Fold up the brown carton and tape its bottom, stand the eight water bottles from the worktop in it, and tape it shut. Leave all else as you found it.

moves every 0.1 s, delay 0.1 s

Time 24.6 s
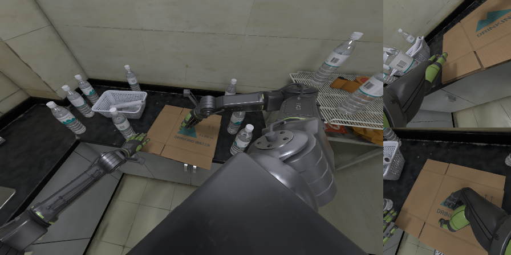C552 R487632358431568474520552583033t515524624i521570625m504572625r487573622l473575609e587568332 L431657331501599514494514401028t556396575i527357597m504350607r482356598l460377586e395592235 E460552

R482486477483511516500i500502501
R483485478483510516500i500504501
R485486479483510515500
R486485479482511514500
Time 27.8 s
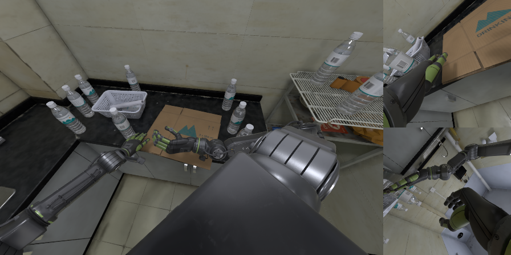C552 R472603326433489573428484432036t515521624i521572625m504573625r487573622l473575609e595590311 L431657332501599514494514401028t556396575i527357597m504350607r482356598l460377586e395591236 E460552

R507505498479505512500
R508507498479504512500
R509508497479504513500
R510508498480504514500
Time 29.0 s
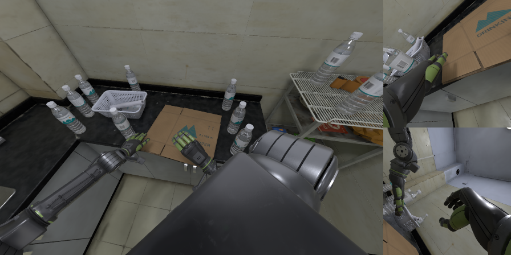C552 R488620326442521579462407497036t515521624i521572625m504573625r487573622l473575609e594602297 L431657332501599514494514401028t556396575i527357597m504350607r482356598l460377586e395591236 E460552

R516525498484505517500
R514523498486504515500
R510516499491503510500
R506509499495502506500
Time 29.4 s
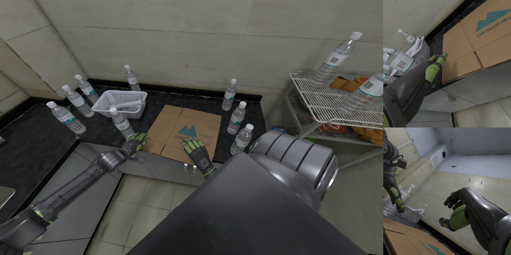C552 R494630326442524578484403517036t515521624i521572625m504573625r487573622l473575609e592606291 L431657332501599514494514401028t556396575i527357597m504350607r482356598l460377586e395591236 E460552

hold
R500500498499501500500
hold
R500499499
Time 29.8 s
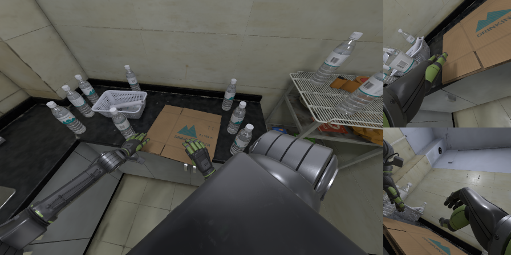C552 R495631326442524578486403520036t515521624i521572625m504573625r487573622l473575609e591607290 L431657332501599514494514401028t556396575i527357597m504350607r482356598l460377586e395591236 E460552

B499501497
B496505487
B491511471
B487518455
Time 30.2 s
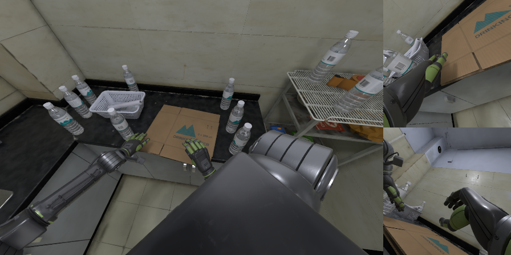C552 R495631325442525578486403520036t515521624i521572625m504573625r487573622l473575609e591607289 L431657331501599514494514401028t556396575i527357597m504350607r482356598l460377586e395591234 E460552

B483523444
B481526436
B480528432
B480528430
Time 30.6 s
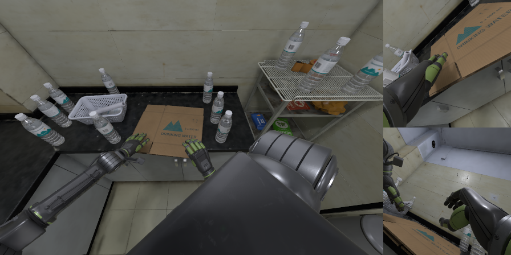C552 R494631326442524578486403520036t515521624i521572625m504573625r487573622l473575609e591607290 L431657332501599514494514401028t556396575i527357597m504350607r482356598l460377586e394591236 E460552

B482526435
B484522444
B487518455
B491512470
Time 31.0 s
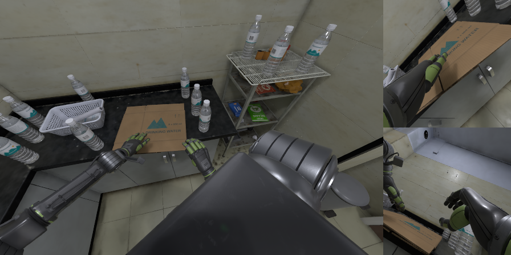C551 R495631326442524578486403520036t515521624i521572625m504573625r487573622l473575609e592607291 L431657332501599514494514401028t556396575i527357597m504350607r482356598l460377586e395591237 E460552

B496505486
hold
L500500502500499500500
hold
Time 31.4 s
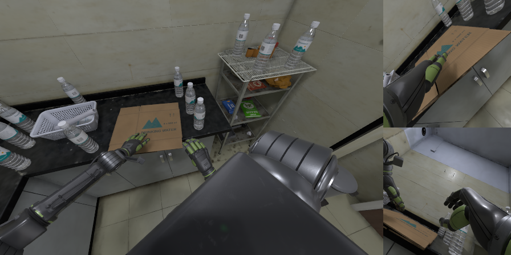C552 R495631326442524578486403520036t515521624i521572625m504573625r487573622l473575609e592607290 L431657332501599514494514401028t556396575i527357597m504350607r482356598l460377586e395591236 E460552

hold
hold
hold
hold
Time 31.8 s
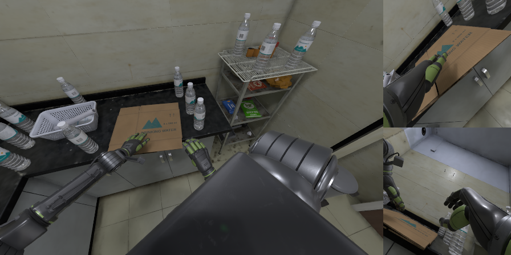C552 R495631326442524578486403520036t515521624i521572625m504573625r487573622l473575609e592607290 L431657332501599514494514401028t556396575i527357597m504350607r482356598l460377586e395592236 E460552

hold
hold
E514498
E541495
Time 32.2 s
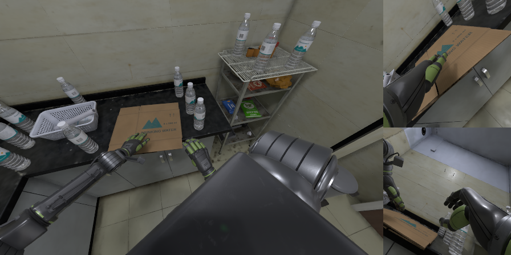C551 R496631326443524579486403520036t515521624i521572625m504573625r487573622l473575609e592607289 L432657332501599514493514401028t556396575i527357597m504350607r482356598l460377586e395592237 E461552

E572491
E590489
E588489
E564492
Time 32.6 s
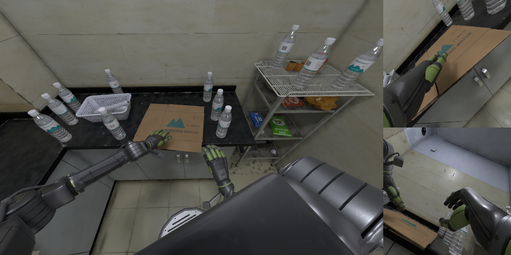C549 R526632322472524593493403523036t515521624i521572625m504573625r487573622l473575609e605608256 L468657348505599513462514409028t556396575i527357597m504350607r482356598l460377586e402592270 E480549

hold
hold
hold
hold
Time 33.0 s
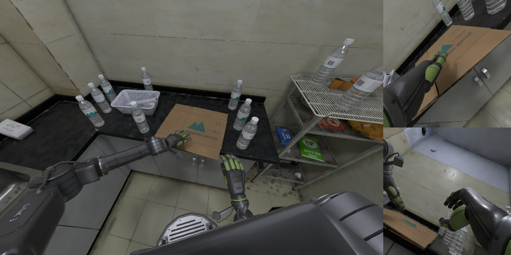C548 R537632318483524596496403524036t515521624i521572625m504573625r487573622l473575609e607608242 L482658351507599512451514414028t556396575i527357597m504350607r482356598l460377586e407593281 E487549

hold
hold
R499506501
R498514504501500500500
R497525507
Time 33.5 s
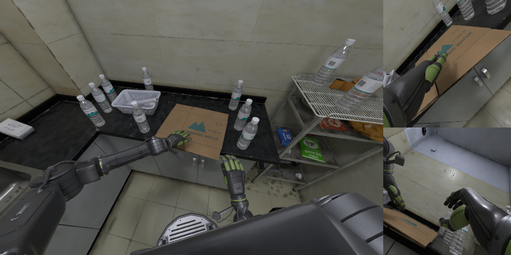C548 R536635319483524596496403524036t515521624i521572625m504573625r487573622l473575609e606610243 L483658351507599512451514414028t556396575i527357597m504350607r482356598l460377586e407593281 E487549

R496535509501500500500
R495539510
R495538509
R496529506499499500500
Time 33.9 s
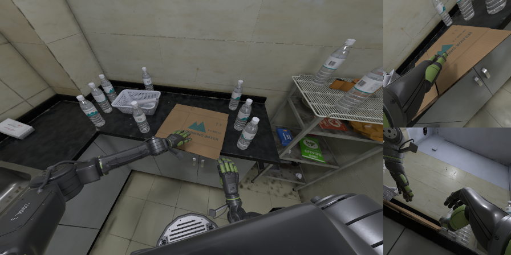C548 R535652323483523596496403522036t515521624i521572625m504573625r487573622l473575609e596618246 L483658351507599512451514414028t556396575i527357597m504350607r482356598l460377586e407593281 E487549

R498519503498499499500
R499509501
hold
hold
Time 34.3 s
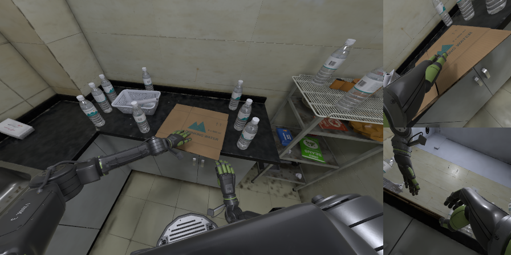C548 R535657324483524595496403524036t515521624i521572625m504573625r487573622l473575609e593620247 L483658351507599512451514414028t556396575i527357597m504350607r482356598l460377586e407593281 E487549

hold
R499502501501501500500 L498503500
R498505504502501501500 L497508500500501500500
R497509508503501501500 L496514501500502500500
R496511511503502500500 L495518501500502500500
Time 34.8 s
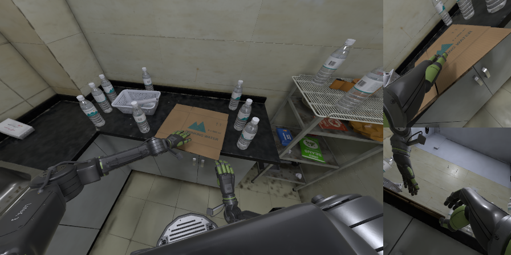C548 R534659326483522596497403522036t515521624i521572625m504573625r487573622l473575609e590622249 L482660351507599512450514415028t556396575i527357597m504350606r482356598l460377586e408594281 E487549

R498509513503502500500 L496518501
R500505514 L498515500
R502502515 L499512499
R503500515 L499510499m500497496
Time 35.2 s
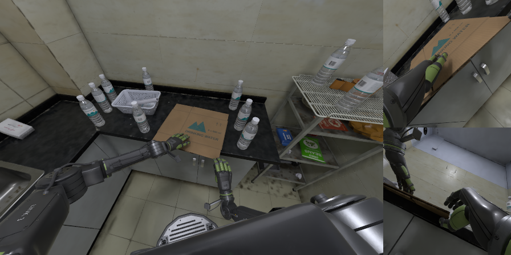C548 R534663332485519597497402519036t515521624i521572625m504573625r487573622l473575609e585624253 L481668352507599512449514415029t556396575i527357597m504349605r482356598l460377586e410596280 E487549

R503499515 L500509498m500498497
R503499514 L500507499m500499498
R503499511 Lm500503503
R502500507 L499504499m500501500
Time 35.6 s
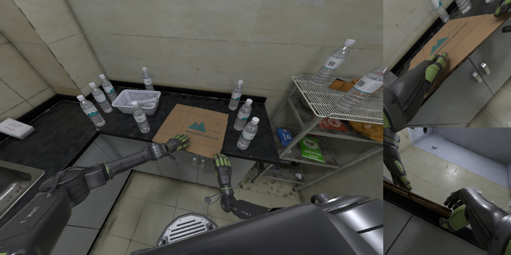C548 R536663339485519597497402519036t515521624i521572625m504573625r487573622l473575609e584624257 L481670353508599514449516416030t556396575i527357597m504345601r482355598l460377586e411598280 E487549

R501499504 Lm500504503
R500499501 L499504498497500501500m500501499
Lm500504502
Lm500501499
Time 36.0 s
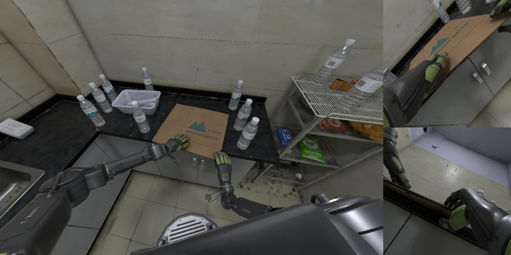C548 R536663340485519597497402519036t515521624i521572625m504573625r487573622l473575609e584624257 L481670353509599515449517416030t556396575i527357597m504345601r482355597l460377586e410598279 E487549

Lm500502499
hold
Rt500505500i500495500m500495500r500495500l500495500 Lm501502502
Lm501502503
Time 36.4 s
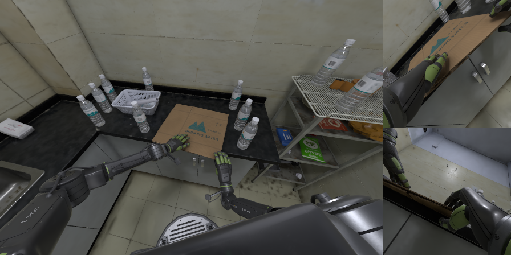C548 R536663340485519597497402519036t515522624i521572625m504572625r487572622l473575609e584624257 L481670352509599514449516416031t556396575i527356596m504345597r482354596l460377586e411598279 E487549

Ri500495500m500495500r500494500l500495500 Lm500502504
Rt500504500i500495500m500495500r500494500l500495500 Lm500503504
Ri500495500m500495500r500494500l500495500 Lm500503505r500502502
Rt500504500i500495500m500495500r500494500l500495500 Li499501502r500502503
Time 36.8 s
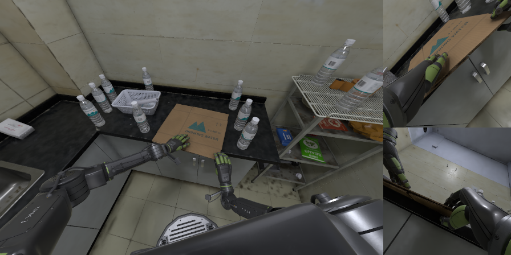C548 R536663340485519597497402519023t515528624i521565626m504565625r487564622l473568609e584624257 L481670352509599514449516416031t556396575i527356596m504345598r482354596l460377586e411598279 E487549

Rt500504500i500499500m499500500r500494500l500495500 Lm500504505
Rt500504500m500501500r500494500l500495500 Lm500503503
Rt500504500r500499499l500495500 Li500502502m500503504r500501502
Rt500504500l500495500 Li500502502m501504505r500501501
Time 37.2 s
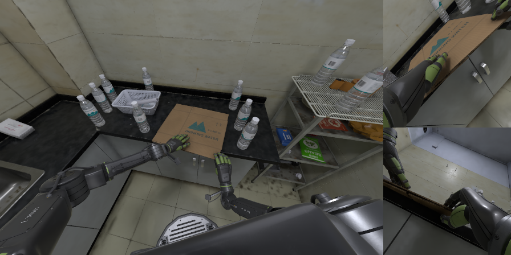C548 R536662340485519597497402519017t515532624i521564626m504564626r487559623l472561609e584624257 L481670353509599514449517416031t556396575i526356597m504345599r482355597l460377586e411598279 E487549

Rt500504500l500495500 Lm501505506
Rt500504500l500495500 Li500501501m501504505r500501501
Rt500504500l500496500 Lm500504505
Rt500504500
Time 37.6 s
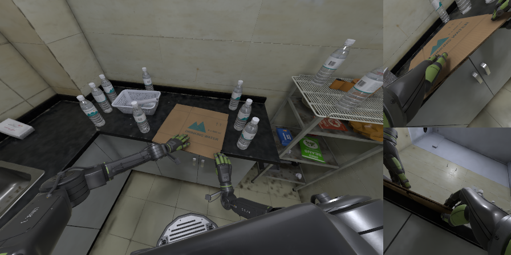C548 R536663340485519597497402519012t516537624i521564626m504565626r487560621l472555609e584624257 L481670353509599514449517416030t556396575i527357597m504345600r482356599l460377586e411598279 E487549

Rt499504500 Lm500505506
Rt499504500
Rt500503499i500496499m500498499l500507500 Lr500500499
Rt502516493i499489497m500494498r501498499 Lm501505506r500500499
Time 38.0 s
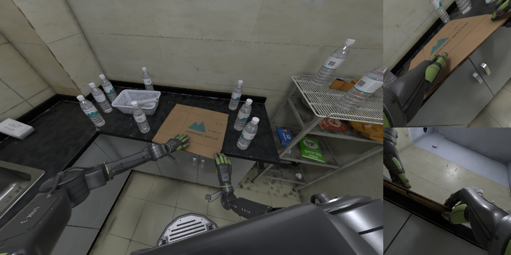C548 R536663340485519597497402519008t515542624i521564626m504565626r487560621l472554609e584624257 L481670353509599515449517416030t556396575i527357597m504346601r482356599l460377586e410598279 E487549

Rt504527486i499483494m500491497r501496499 Li500500499m501506506r500500498
Rt504527485i499483494m500492497 Lr500500498
Rt504528484i499483493 Lr500499497
Rt505531482i499480492m500491496r500495498 L499503498r500498496
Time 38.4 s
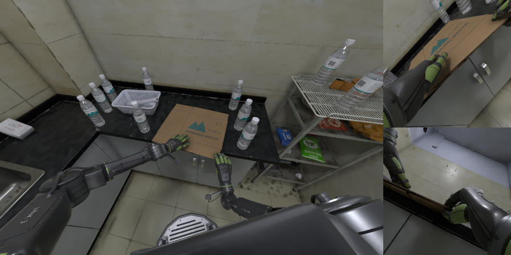C548 R536662340485519597497402519003t515544623i521562625m504563625r488560621l472560609e584624257 L481670353509599515449517416030t556396575i527357597m505346601r483356599l460377586e410598279 E487549

Rt505534478i499478490m501489495r501494498 L499500497m500506507r499497495
Rt506536477i500477490 L498496495r499497494
Rm501488495l500499500 L497492493r499496493
L497488490499500501500r500498497
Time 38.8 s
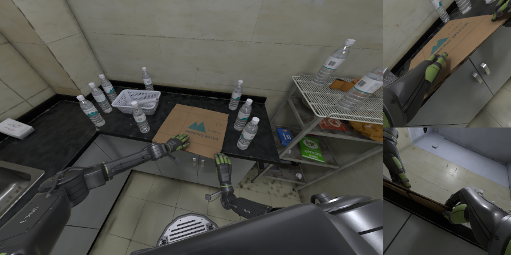C548 R536662340486519597497402518002t517544623i527561625m505562624r488559621l472560609e584624257 L480669352508599513449516416029t556396575i527357596m504348603r482355598l460377586e409597279 E487549

L495488486500500500500
Rt503538475m500490496 L493491481502500498500m500498498
L491497476504500497500m500496495r500499498
Ri489478490r500499500 L490501471505500497500m500496495r500499498e481511472
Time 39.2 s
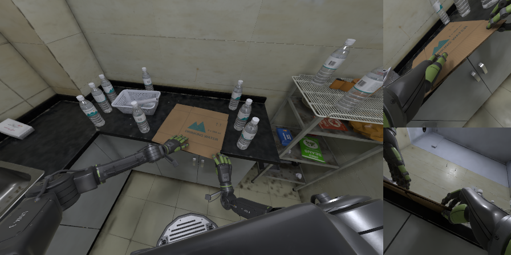C548 R536662340486519597498402519002t518544623i531560625m505561624r489554620l472559609e584624257 L478665345509598515449518416028t556396575i527357596m504350606r482356599l460377586e402599272 E487549

L490503470505500497500r500498497
Ri490476489 L491504471505500497500
L491507473504500497500
Rt505536476r500499500 L492509477503500498500
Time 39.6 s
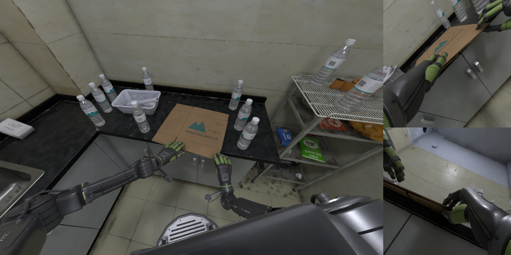C548 R536662340485519597498402519002t517545623i527561625m505562625r488553620l472559609e584624257 L474666333514596523450526417029t556396575i527357596m504347602r483357600l460377586e396604258 E487549

L494511482502500499500
L496513486
Ri493474488r500498500 L497511490
L498508493
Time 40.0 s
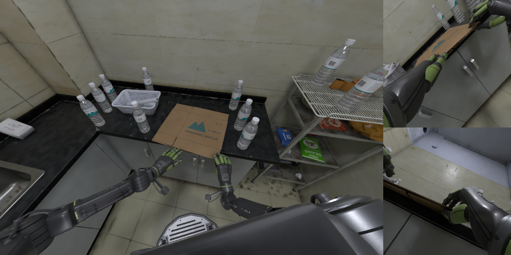C548 R536662340485519597497402519002t517545623i527561625m505562625r488553620l472559609e584624257 L472672326515596525450529418029t556396575i527357596m504347602r483357600l460377586e395608251 E487549

Rt505536477i495474488m500488495r500499500 L499504496
Ri499476489r500502501
L500500499
Rt505536477i503477491
